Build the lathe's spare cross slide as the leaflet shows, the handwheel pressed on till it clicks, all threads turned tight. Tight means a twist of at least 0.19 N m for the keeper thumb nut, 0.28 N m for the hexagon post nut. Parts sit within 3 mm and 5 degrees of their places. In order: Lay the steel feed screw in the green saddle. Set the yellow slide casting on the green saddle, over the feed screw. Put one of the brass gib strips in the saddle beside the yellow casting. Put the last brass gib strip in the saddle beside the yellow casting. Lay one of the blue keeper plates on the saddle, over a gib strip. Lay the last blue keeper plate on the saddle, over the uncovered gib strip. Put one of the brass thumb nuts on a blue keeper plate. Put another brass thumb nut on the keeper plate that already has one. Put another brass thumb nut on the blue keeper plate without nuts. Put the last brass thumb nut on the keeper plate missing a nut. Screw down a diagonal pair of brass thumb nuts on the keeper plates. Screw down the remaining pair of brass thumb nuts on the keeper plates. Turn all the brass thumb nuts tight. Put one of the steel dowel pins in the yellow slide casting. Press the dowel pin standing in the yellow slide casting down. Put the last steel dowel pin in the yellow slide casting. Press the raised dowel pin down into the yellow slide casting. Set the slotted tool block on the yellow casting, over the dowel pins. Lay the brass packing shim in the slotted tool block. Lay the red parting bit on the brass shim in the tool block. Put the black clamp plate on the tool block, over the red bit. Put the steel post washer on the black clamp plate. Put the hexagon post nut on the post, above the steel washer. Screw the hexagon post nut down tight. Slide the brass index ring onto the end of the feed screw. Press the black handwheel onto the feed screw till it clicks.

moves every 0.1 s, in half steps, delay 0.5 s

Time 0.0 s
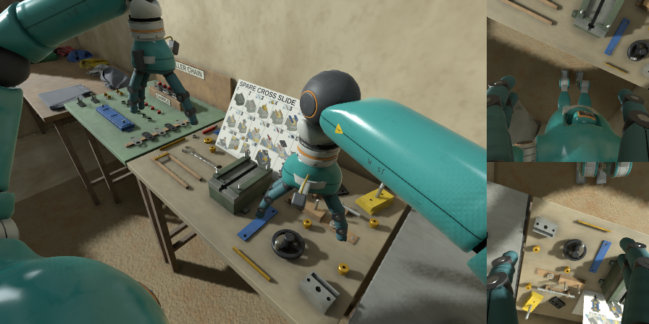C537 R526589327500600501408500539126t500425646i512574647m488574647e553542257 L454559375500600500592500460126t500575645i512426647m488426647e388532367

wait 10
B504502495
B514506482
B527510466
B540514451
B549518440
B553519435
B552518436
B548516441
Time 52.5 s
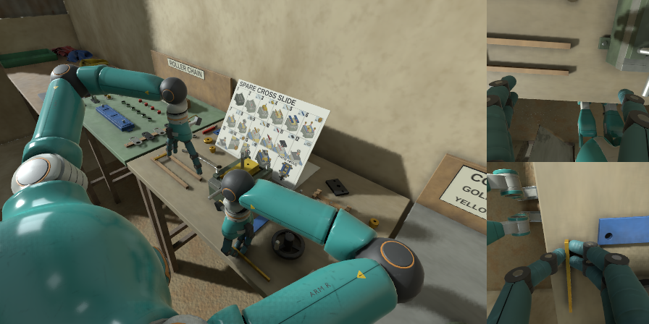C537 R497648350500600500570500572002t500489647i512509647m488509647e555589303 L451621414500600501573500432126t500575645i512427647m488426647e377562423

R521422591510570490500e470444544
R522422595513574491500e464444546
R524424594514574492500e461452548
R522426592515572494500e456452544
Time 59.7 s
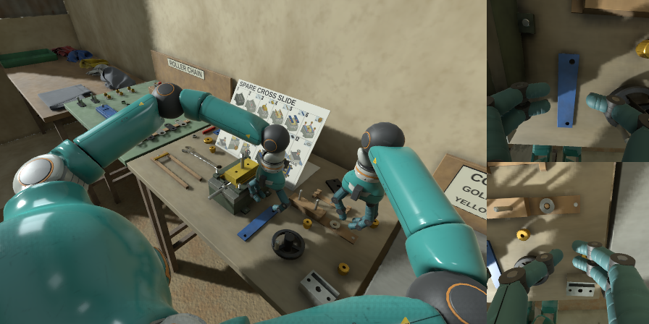C537 R569621354501600500572500431011t500485646i512513646m488514646e560576281 L518638381500600500572500431040t500530632i512473631m488472631e450567407

L500554500500502500500
L500562500t500499500
L500552500
L500528503
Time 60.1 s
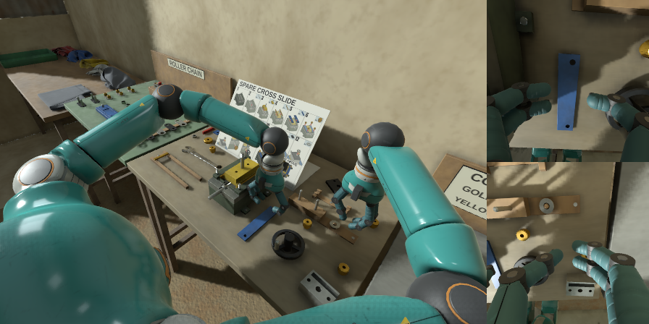C537 R569621354501600500572499431011t500485646i512513646m488513646e560576281 L518639381500600500572500431040t500531630i512473630m488473631e450568407

L500508500
L500502500
hold
Lt500496500i500504500m500504500
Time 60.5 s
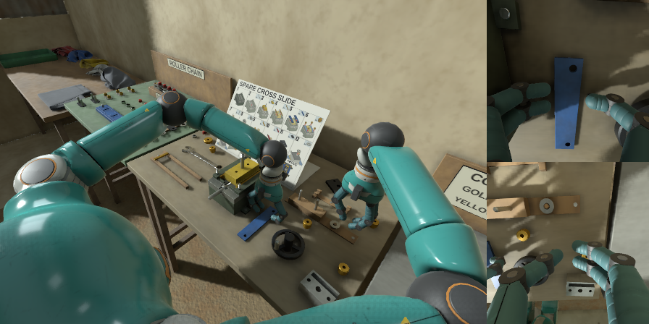C537 R569621354501600500572499431011t500485646i512513646m488514646e560576281 L518650381500600500572500430039t500529630i512473630m488473631e451573408

Lt500495500i500505500m500505500
hold
Lt500497500i500505500m500505500
L500502500t500498500i500505500m500505500
Lt500500499i500502499m500502499
L500504500t500492496i500507497m500507497
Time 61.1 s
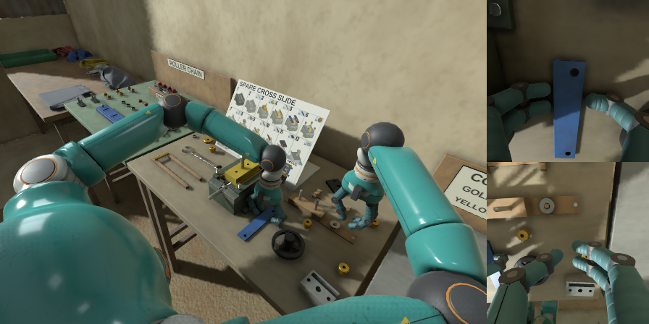C537 R569621354501600500572499431011t500485646i512513646m488514646e560576281 L518652381500600500572500430039t500529629i512473630m488473630e451575408

Lt500485492i500512494m500512494
L500502500t500483491i500513494m500513494
Lt500482491i500515494m500515494
hold
